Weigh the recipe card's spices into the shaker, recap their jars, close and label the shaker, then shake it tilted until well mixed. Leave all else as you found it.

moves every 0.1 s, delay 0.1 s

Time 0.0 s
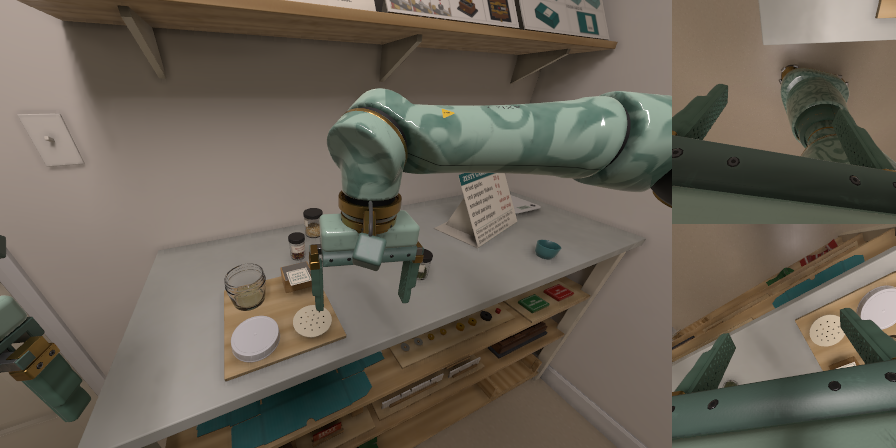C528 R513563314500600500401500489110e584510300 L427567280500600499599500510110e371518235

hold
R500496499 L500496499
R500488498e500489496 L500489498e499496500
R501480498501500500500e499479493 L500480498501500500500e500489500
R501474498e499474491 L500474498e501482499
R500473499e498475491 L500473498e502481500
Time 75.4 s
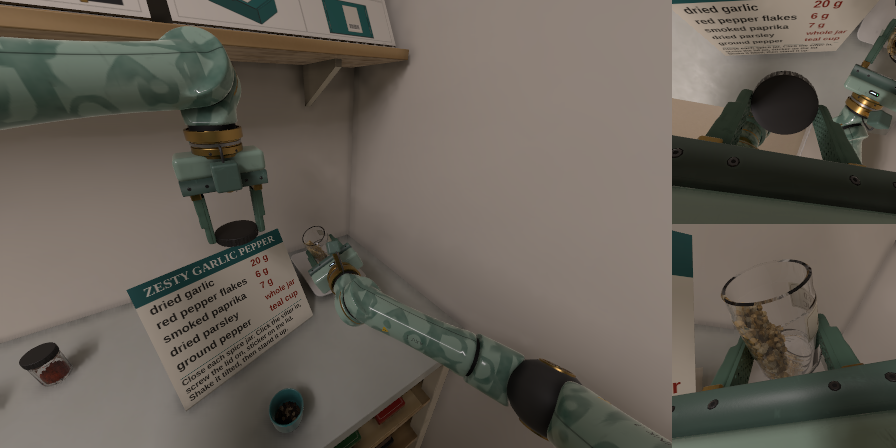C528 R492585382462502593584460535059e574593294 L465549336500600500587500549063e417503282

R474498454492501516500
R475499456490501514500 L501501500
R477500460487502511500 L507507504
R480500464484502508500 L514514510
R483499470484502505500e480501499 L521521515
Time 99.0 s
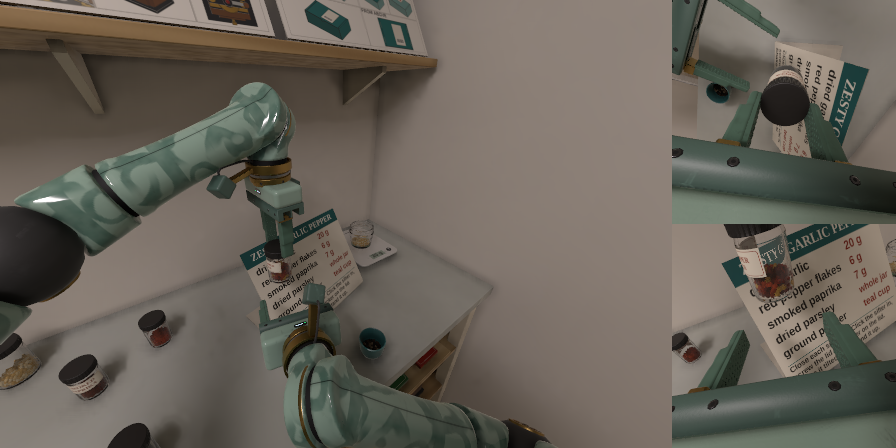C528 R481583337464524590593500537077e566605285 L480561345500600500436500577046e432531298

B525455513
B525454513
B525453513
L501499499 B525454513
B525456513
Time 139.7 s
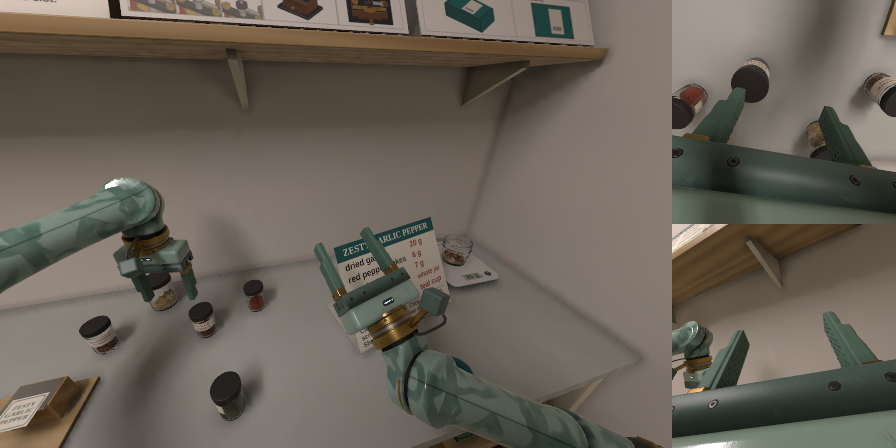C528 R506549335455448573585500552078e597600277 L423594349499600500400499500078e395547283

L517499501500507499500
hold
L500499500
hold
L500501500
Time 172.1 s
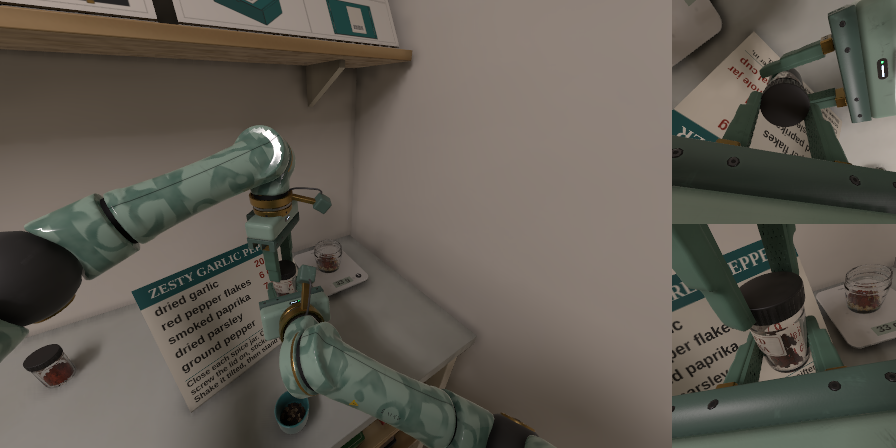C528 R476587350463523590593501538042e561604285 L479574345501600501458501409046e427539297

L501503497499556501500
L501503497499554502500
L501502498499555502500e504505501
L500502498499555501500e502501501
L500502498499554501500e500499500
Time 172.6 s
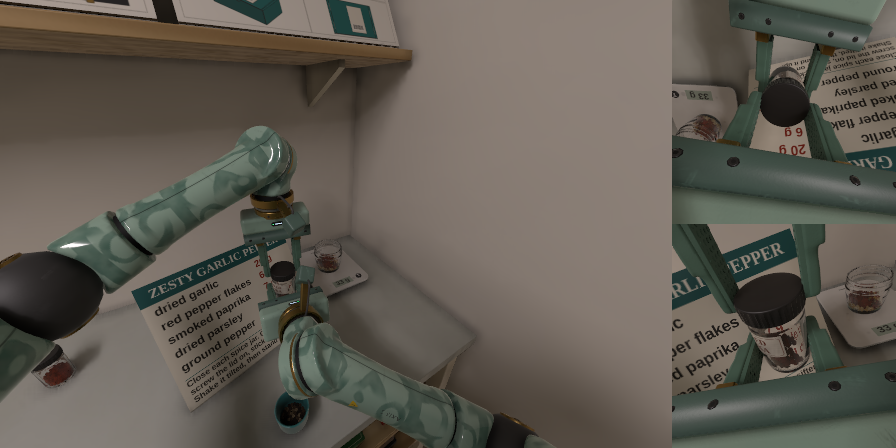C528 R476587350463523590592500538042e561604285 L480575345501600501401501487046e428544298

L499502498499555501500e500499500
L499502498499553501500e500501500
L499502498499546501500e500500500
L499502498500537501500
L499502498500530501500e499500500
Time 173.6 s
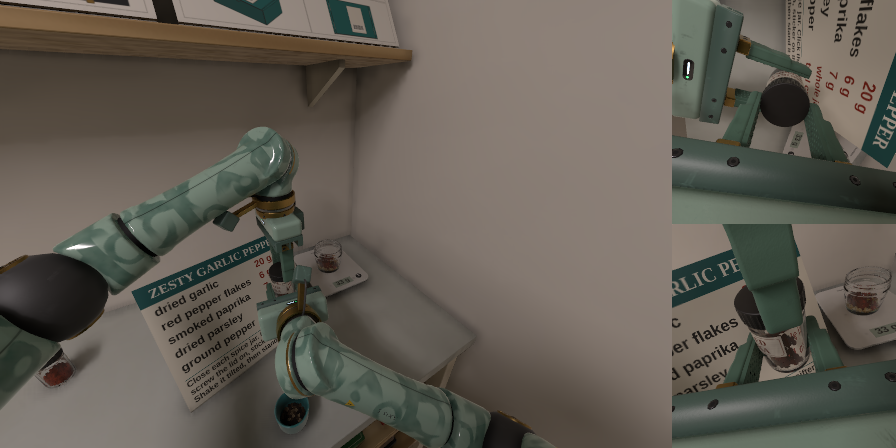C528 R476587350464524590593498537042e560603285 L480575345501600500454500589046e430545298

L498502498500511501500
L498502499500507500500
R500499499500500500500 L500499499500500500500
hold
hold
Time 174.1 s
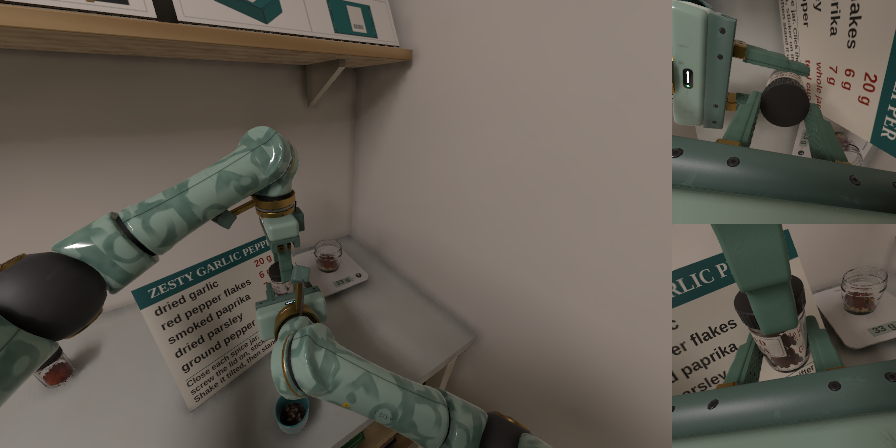C528 R476587350466523591593498536042e559603285 L480575345500600500459500591046e429544298

hold
hold
R500500500500500500535
hold
hold
hold
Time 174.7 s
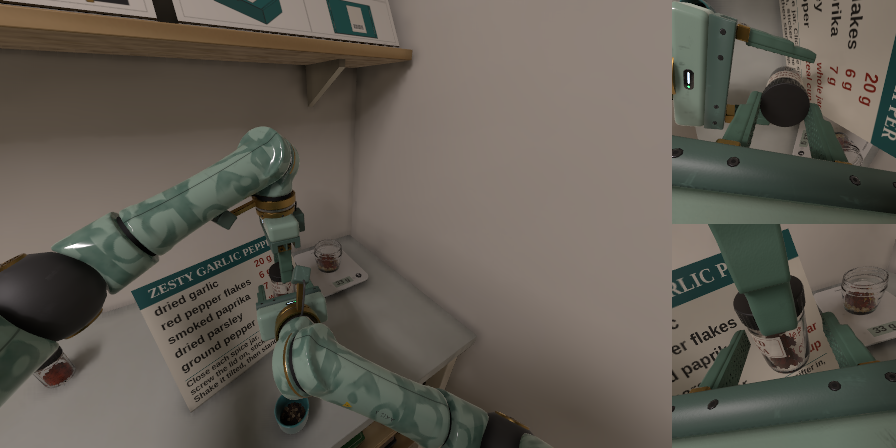C528 R476587350466523591593498535077e559603285 L480575345500600500459500591046e429544298

R500499499
R503497491
R508494480
R514489472502499501500 L499492498
R519482469506499503500 L497482497
R520477476510498505500e523505492 L488477490e483479495
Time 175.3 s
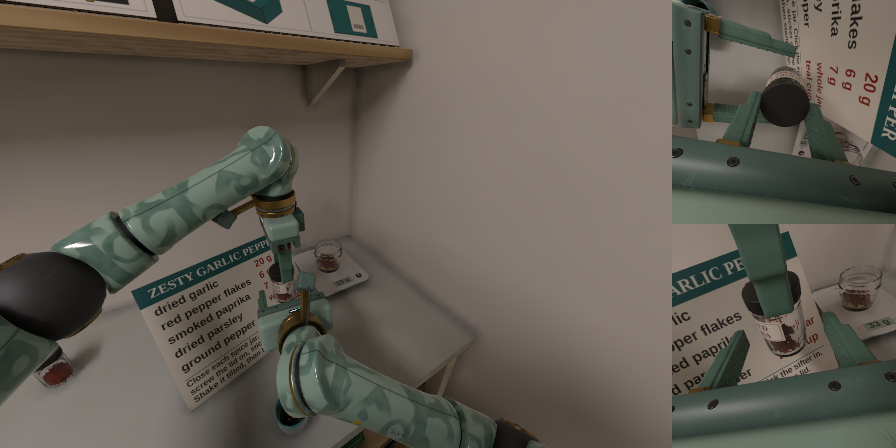C528 R479584343465522591593498536077e562605283 L480574345500600500459500591046e429543298

R520474487513497507500 L475478480500499500500e465477489
R518473496515496508500 L465484472500498500500
R517473499515496508500 L461491468
R518473500515496508500 L459495467499499500500e451489475
R519474499515496508500 L459497467499498500500e452490471
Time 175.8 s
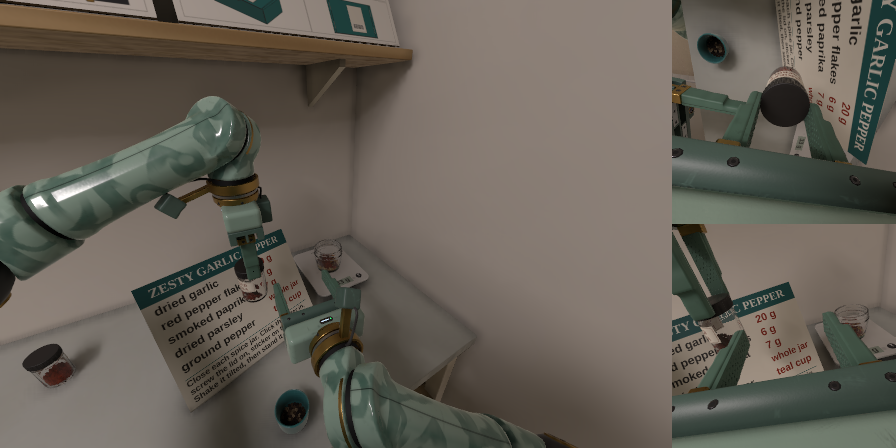C528 R490570337458494590591501542077e579606279 L464565332500600501458499591046e406534289

R519474498516496508500 L459498466
R519474498516496508500 L460499466499499500500
R519474498515496508500 L463499469499499500500
R519474498515496508500 L468499473
R518475498515496508500 L477500481499499501500
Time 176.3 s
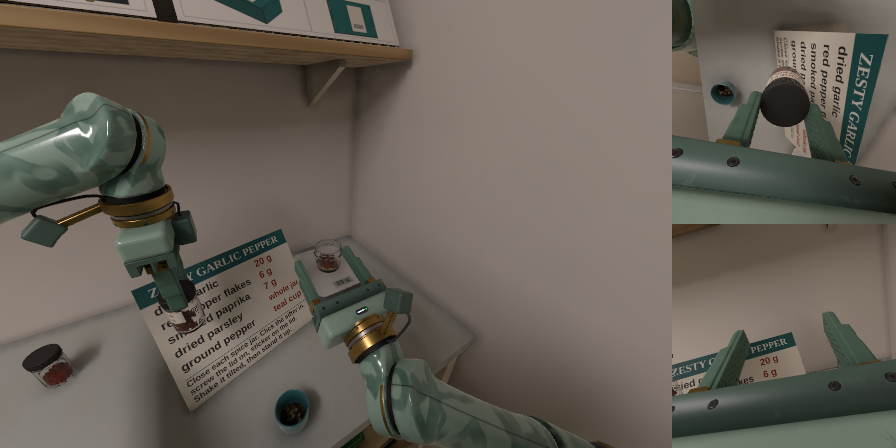C528 R499558336454467583587501549077e589604277 L445565318501600501456499590046e389533276

R515480498513496507500 L490500492
R511487499509498505500
R505493499
R501498499 L500499499
R500499499500500500500
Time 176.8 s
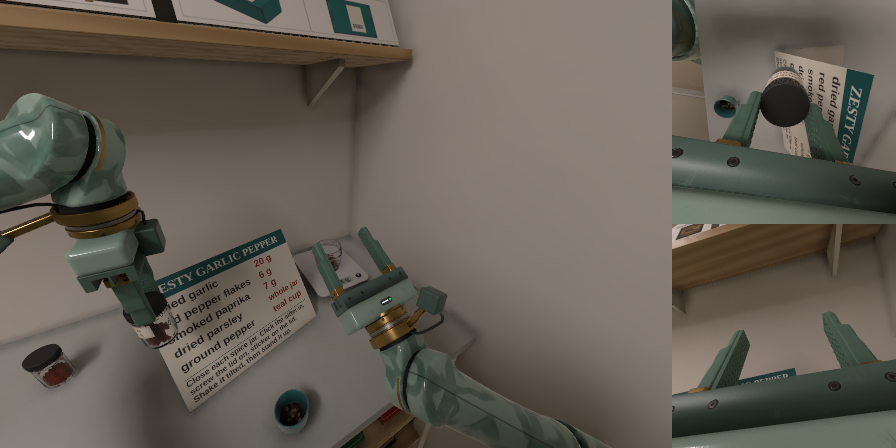C528 R505549335455448572585500553077e594604274 L439565313500600500455500589046e384533271

hold
hold
B500502504
B498507516
B497513531
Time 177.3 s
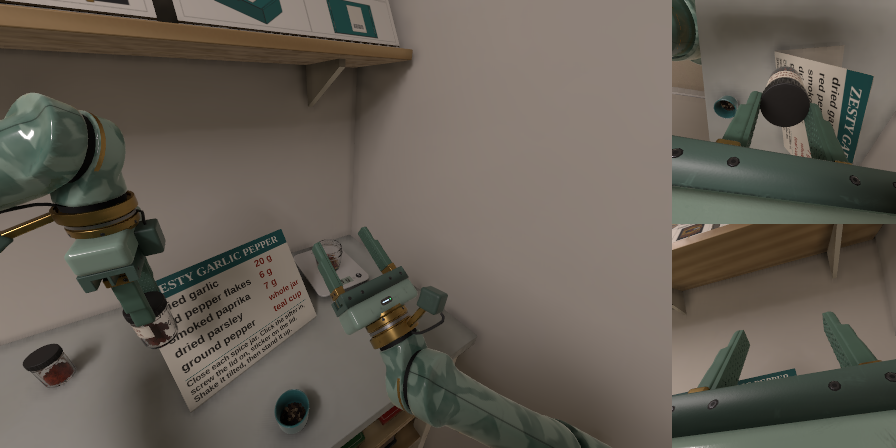C528 R506549335455448572585500553077e594604274 L439565313500600500455500589046e384533271

B495520545
B494525557
B492528566
B491531572
B491532573
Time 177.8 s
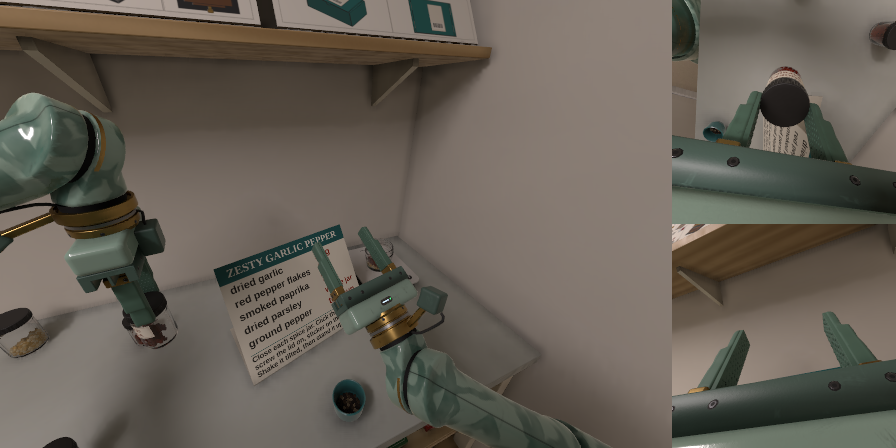C529 R506549335455448572585500553077e594604273 L439565313500600500455500589046e384533271

B492531572
B492528566
B493524557
B495519544
B497513529
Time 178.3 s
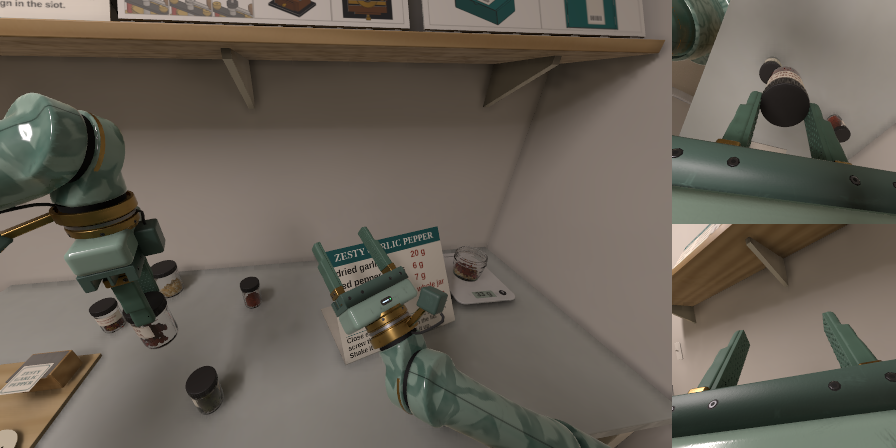C528 R506549335455448572585500553077e593604275 L439565313500600500455500589046e383533270

B499507514
hold
hold
hold
hold
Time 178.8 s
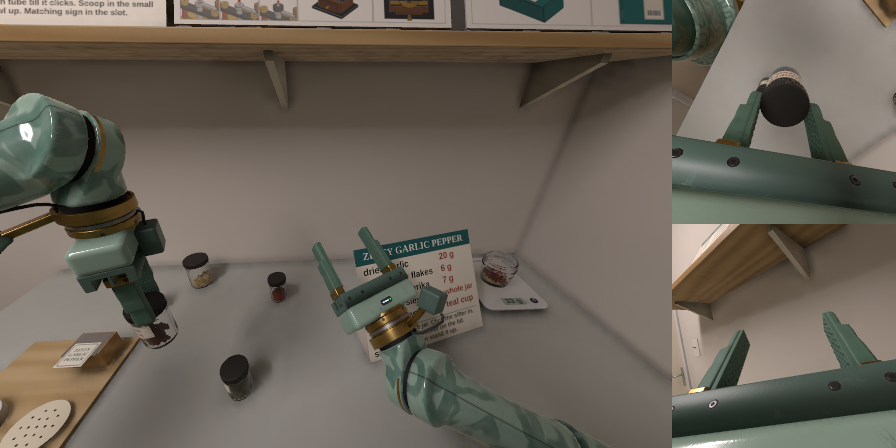C528 R506549335455448572585500553077e594604274 L439565313500600500455500589046e384533271

hold
hold
L501508514500495500500
L502517530500490500500
L501525541500485500500
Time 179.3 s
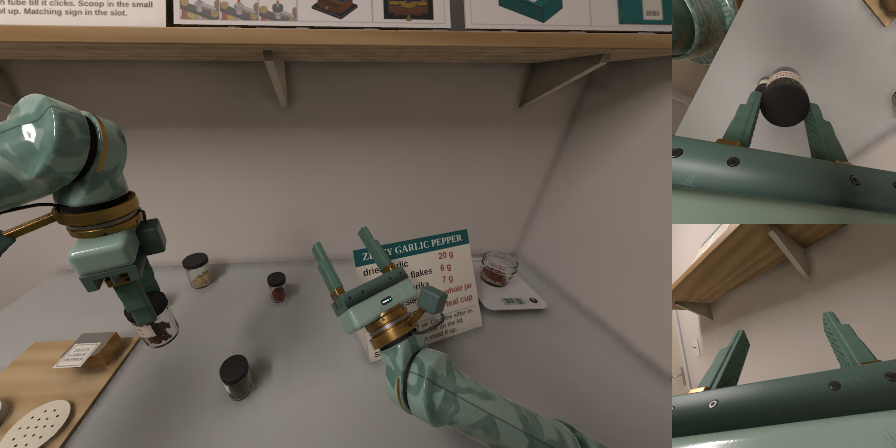C528 R506549335455448572585500553077e594604274 L439566315500600500452500588046e385534273

L500528544500483500500
L499531546501481500500
L499531545501481501500
L499532546501480501500
L500532545501480501500
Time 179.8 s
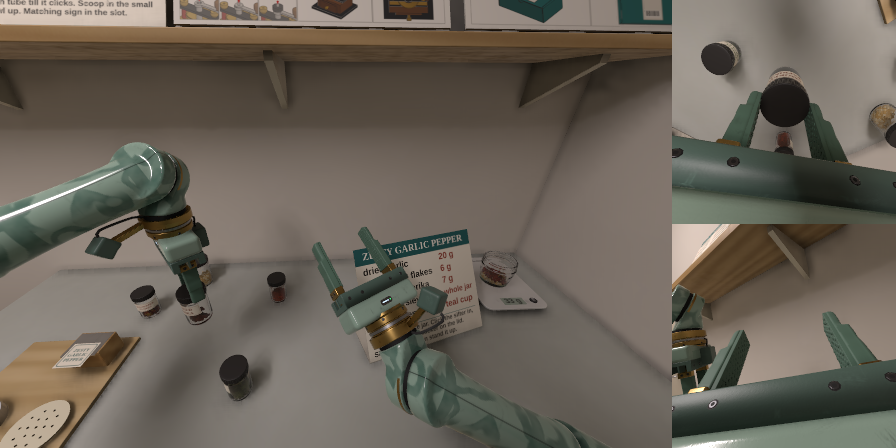C528 R506549335455448572585500553077e594604274 L440580338500600499428501569046e396543283

L500533543501481501500
L500535540502481501500
L499536533502481501500
L499535524501483501500
L500529513501489500500
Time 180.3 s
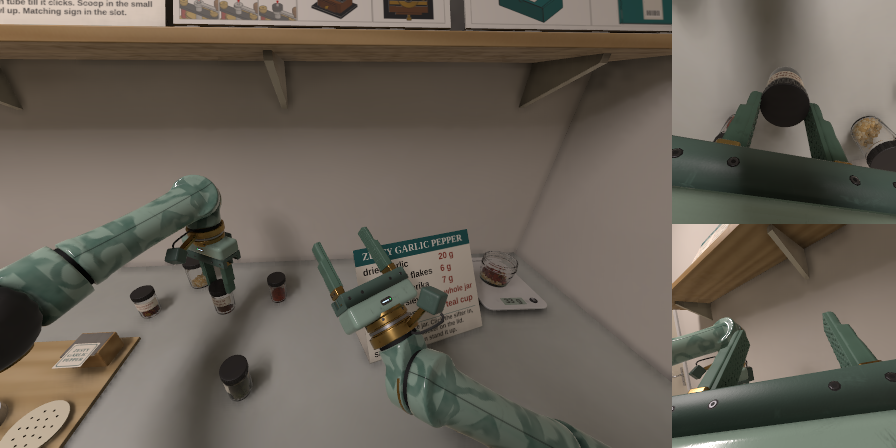C528 R506549335455448572585500553077e594604274 L440600362500600499407501537046e417553294

L500521505501495500532
L500510501
hold
hold
hold
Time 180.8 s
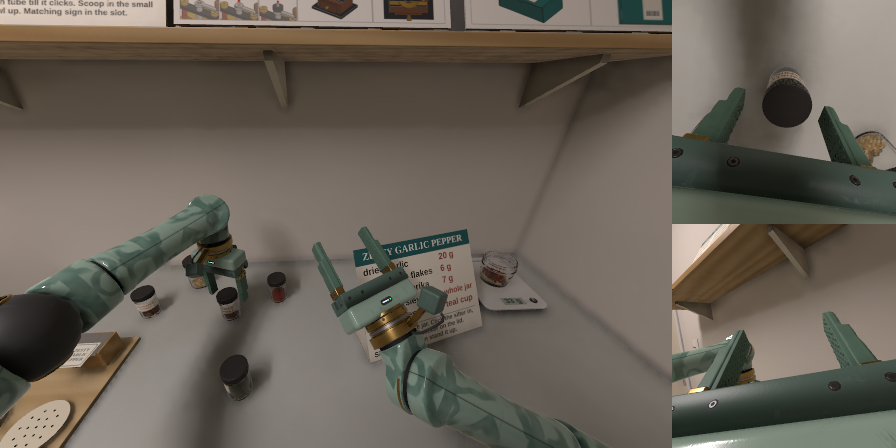C528 R506549335455448572585500553077e594604274 L440608364500600499405500530078e419556295

hold
hold
hold
L499499499
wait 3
L500487500500501500500
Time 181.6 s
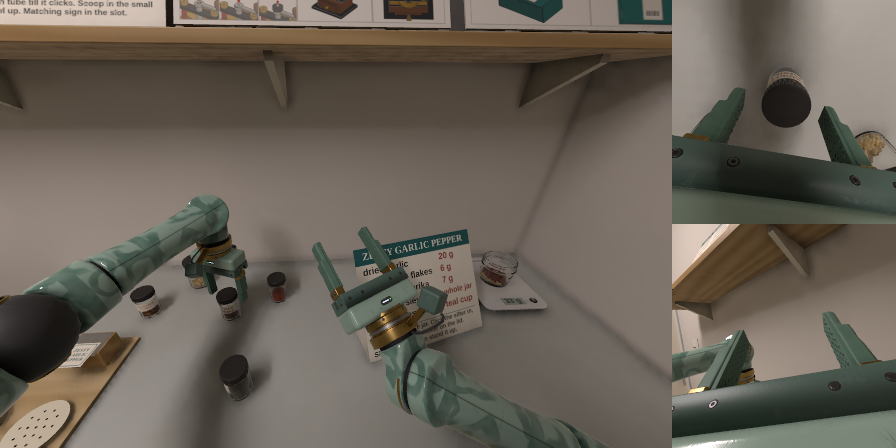C528 R506549335455448572585500553077e594604274 L440608364500600499405500530078e419556295

L501474497501502500500
L507469485501507500500
L512474471500512500500
L517482459500515500500e466494485
L520488452499516500500
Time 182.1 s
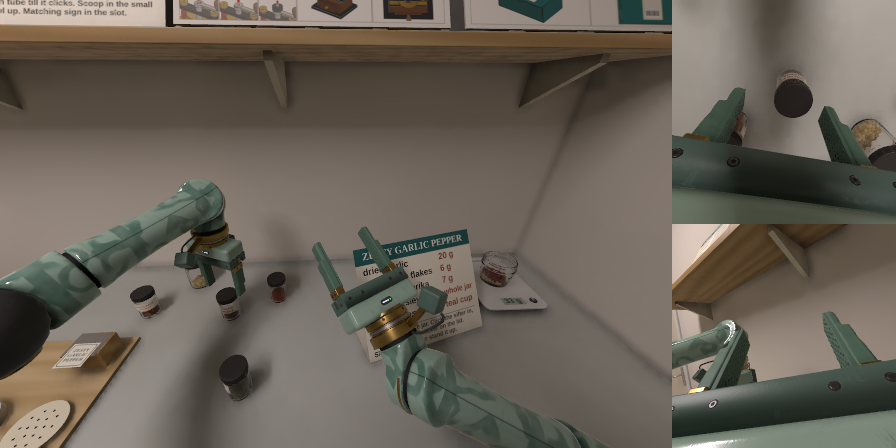C528 R506549335455448572585500553077e594604274 L443596356500600501409500542078e408552291

L521494449499515500500
L522496448499514499500
L522498448498513499500
L522498448498513500500
L520498454499512500500
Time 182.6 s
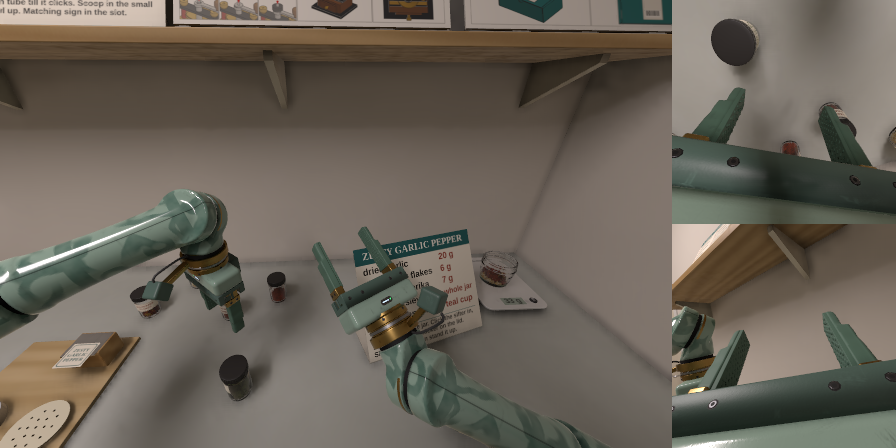C528 R506549335455448572585500553077e594604274 L453594332500600501422499562078e398551285

L516498463499510499500
L509499478499506499500
L503500491
hold
L501500499499500500500
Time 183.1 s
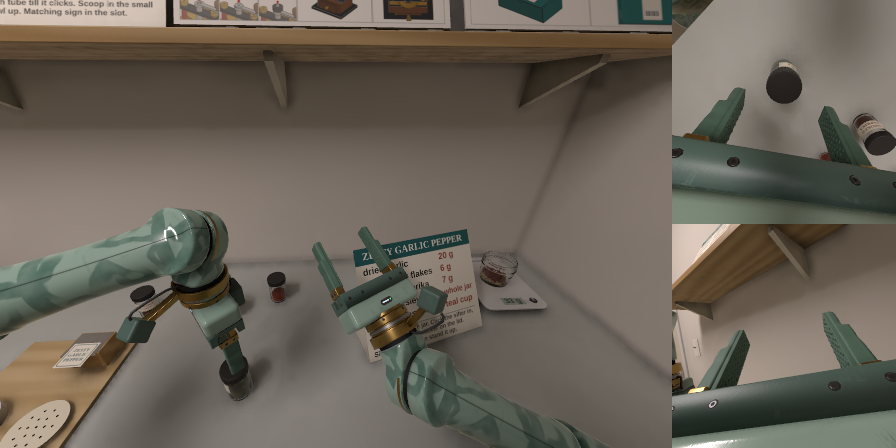C528 R506549335455448572585500553077e594604274 L459593316500600501431500573078e395550282

L501501500
L502508501
L504516502
L504523501
L504527500
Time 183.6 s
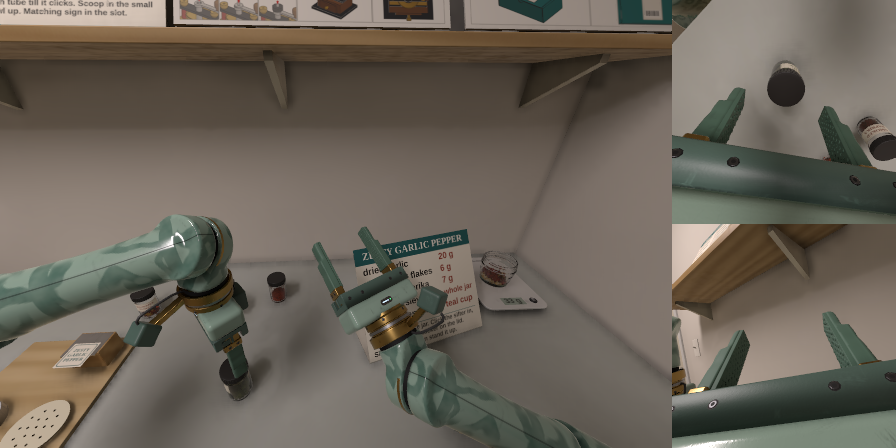C528 R506549335455448572585500553077e594604274 L460598317500600500431500573078e396554283

L502526500
L501520500
L500510499
hold
hold
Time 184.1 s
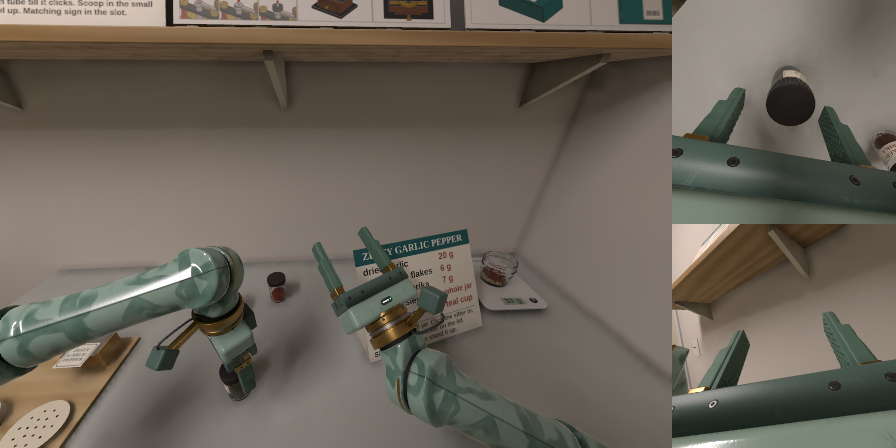C528 R506549335455448572585500553077e594604274 L461608317500600500431500573078e397561282

L500500500500500501460
L500500500500500501460
L500500500500500500460
L500500499500500500490
L500500499500500500490
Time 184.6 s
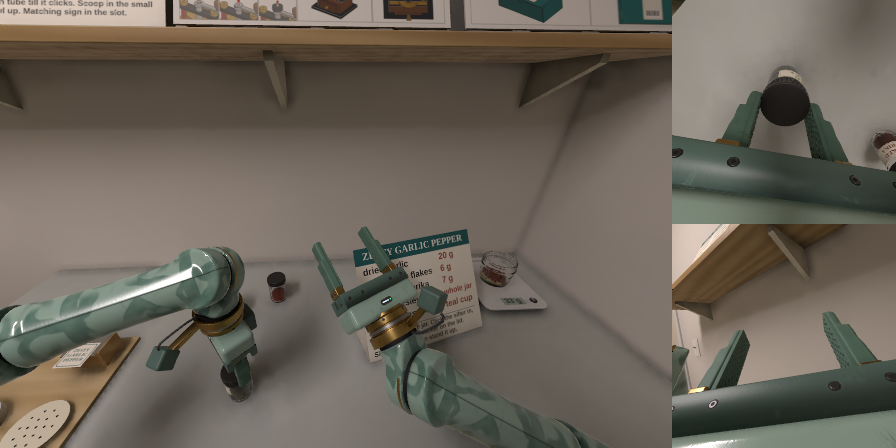C528 R506549335455448572585500553077e594604274 L461608317500600500431500573046e397560282

L500500499500500500490
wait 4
L500488500500502500500
L500474500500505500500
L501462501500510500500
L501456500499515500500
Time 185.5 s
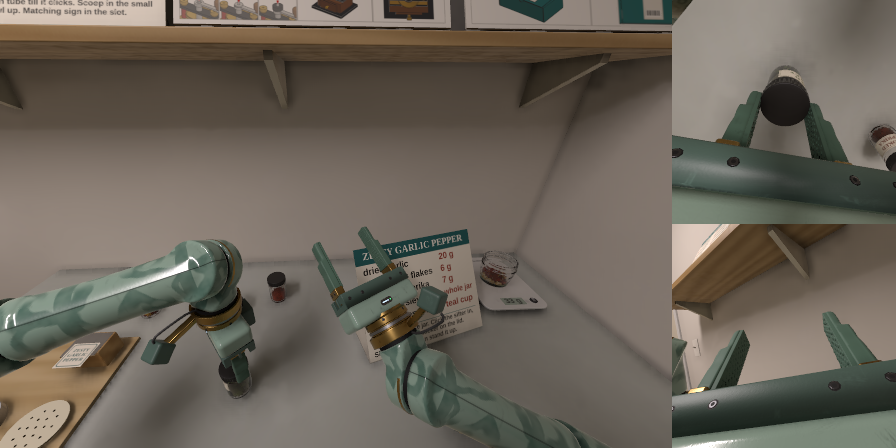C528 R506549335455448572585500553077e594604274 L461603317500600500434500575046e397557283

L501453500499517500500
L501453500500518500500
L501458500500516500500
L501466500500513500500
L500480500500508500500
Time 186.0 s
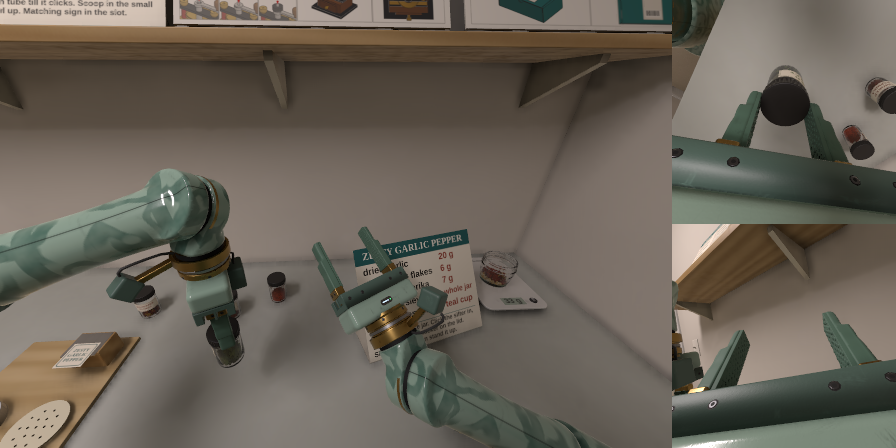C528 R506549335455448572585500553077e594604274 L461581317500600500458500591046e398542285

L500493500
hold
hold
hold
B501496492
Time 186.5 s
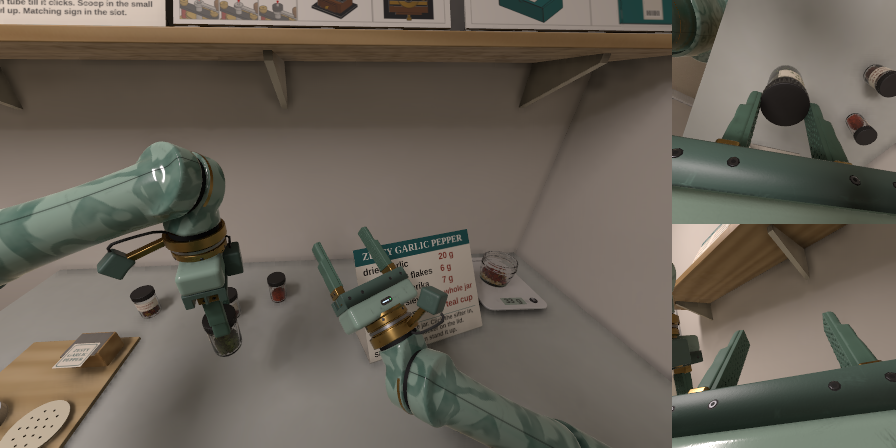C528 R506549335455448572585500553077e594604274 L461576317500600500465500594046e398539285

B502489478
B503481463
B505474449
B505469438
L501499500 B505466432
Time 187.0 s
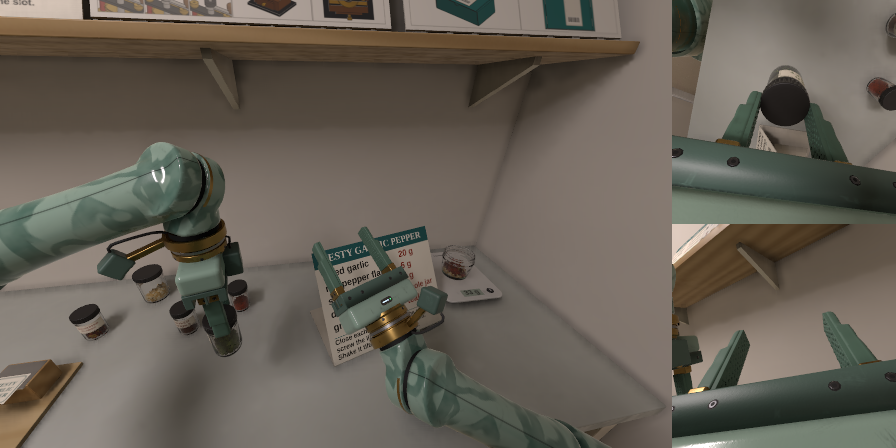C528 R506549335455448572585500553077e594604273 L461576317500600500465500593046e398539285

B506464428
B506463427
B505465432
B505469439
B504475451
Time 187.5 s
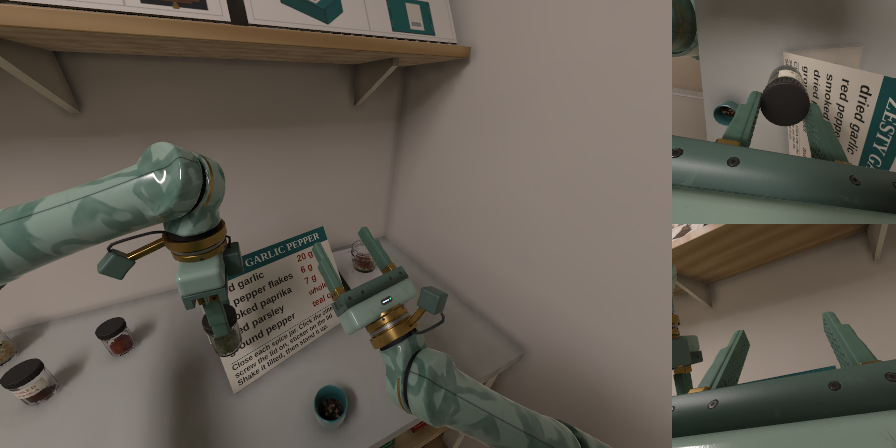C529 R506549335455448572585500553077e591604275 L461576317499600500465500593046e394539282

L497499499500500499500 B503482464
L498499499 B502490480
hold
hold
hold
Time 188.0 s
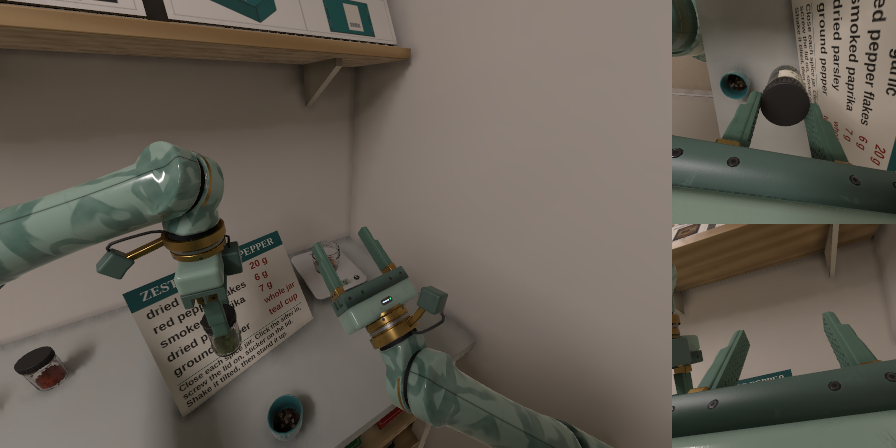C528 R506549335455448572585500553077e595604274 L461576317500600500464501593046e398539285

hold
hold
hold
hold
R496506499496501498500 L508499510501495500500
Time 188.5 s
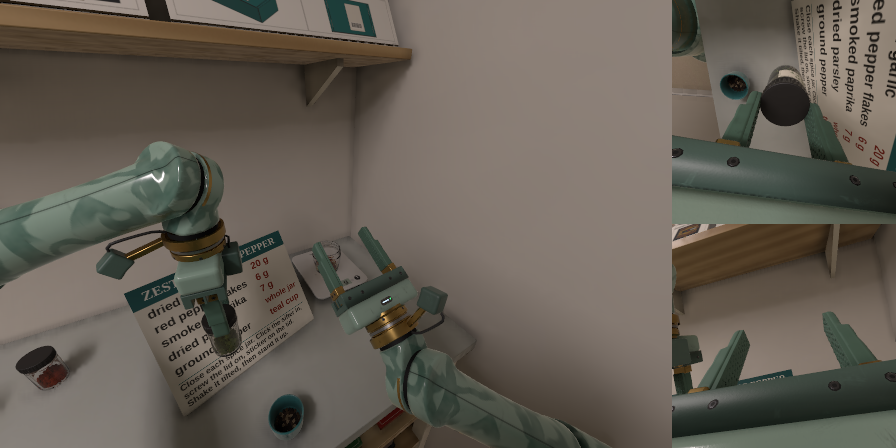C528 R506549335455448572585500553077e594604274 L461576317500600499465501593046e398539285

R491513500492503496500 L517498521501489500500
R486519500488504494500 L522498530500484500500
R482522500486504493500 L523497534501482500500
R480524500485503492500 L524497536501481500500
R481525500485503492500 L524497536501481500500
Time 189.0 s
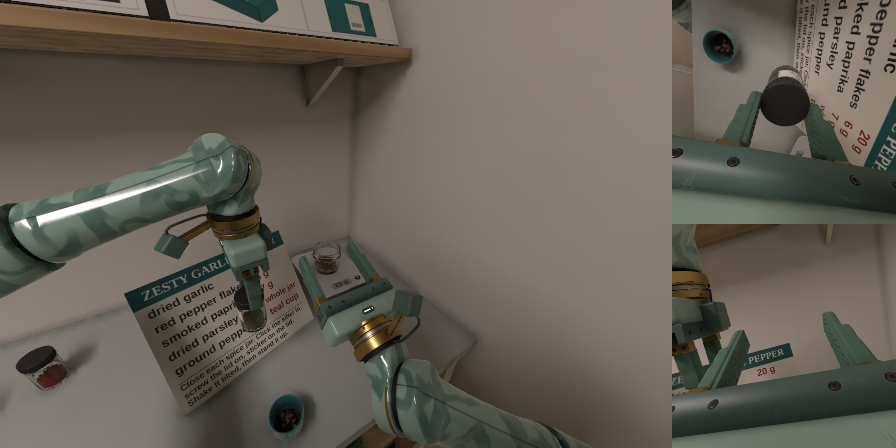C528 R498559336455469584588502548077e587606276 L472575332500600499441500580046e413536293

R481525500485503492500 L522498532501483500500
R481524499485504492500 L517498526501486500500
R481523499485504492500 L509498515501492500500
R481524498484503492500 L503498505
R481525498484503493500
